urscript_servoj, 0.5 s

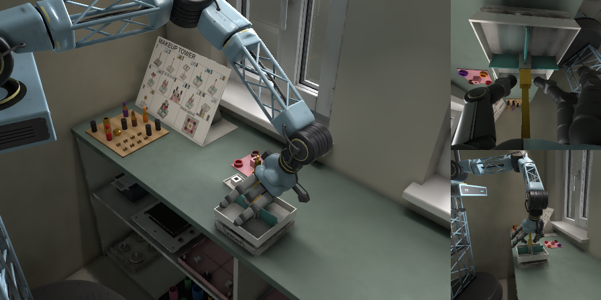R joints -9 83 -54 87 75 85 87, 650 -182 133, -23 45 -86, -92 -38 4, 34, tips 0 -31 176, 30 106 170, 0 26 178, -30 106 170. Torso joints 710. Base. Camera 165 -1034 1009, 33 73 -59, 91 -41 0
servoj([-0.1576, 1.4573, -0.9430, 1.5192, 1.3139, 1.4804, 1.5240])
rq_move(199)
set_thumb([0.000, -0.031, 0.176])
set_index([0.030, 0.106, 0.170])
set_middle([0.000, 0.026, 0.178])
set_ring([-0.030, 0.106, 0.170])
set_torso([0.710])
set_base([0.000, 0.000, 0.0000])

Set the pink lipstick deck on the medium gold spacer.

servoj([-0.1790, 1.4009, -0.9796, 1.5596, 1.2809, 1.5161, 1.5236])
rq_move(189)
set_thumb([0.000, -0.033, 0.176])
set_index([0.030, 0.124, 0.157])
set_middle([0.000, 0.030, 0.178])
set_ring([-0.030, 0.125, 0.157])
set_base([0.000, 0.000, -0.0002])
